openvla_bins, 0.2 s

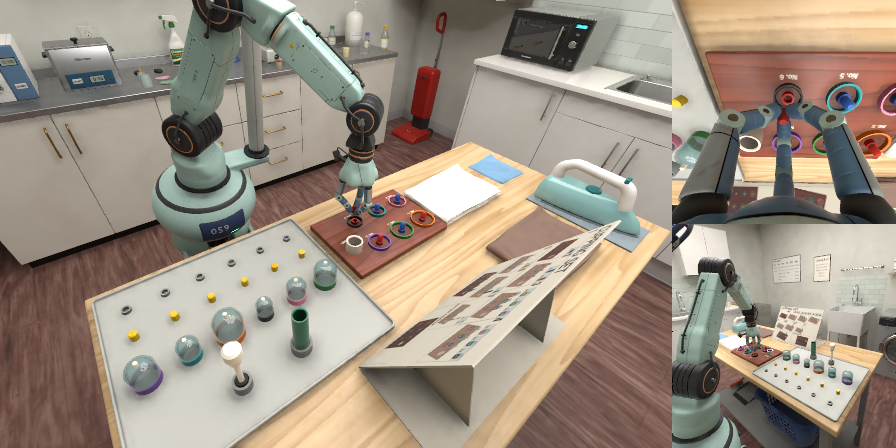R 50 -43 844, -5 76 65, 99 -4 13, 8, tips 0 -12 146, 10 5 146, -11 6 146. Base. Camera 588, 4 -76 -65

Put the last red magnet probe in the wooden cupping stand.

131 130 132 128 128 128 0 128 128 128 128 128 128 128 128 128 128 128 128
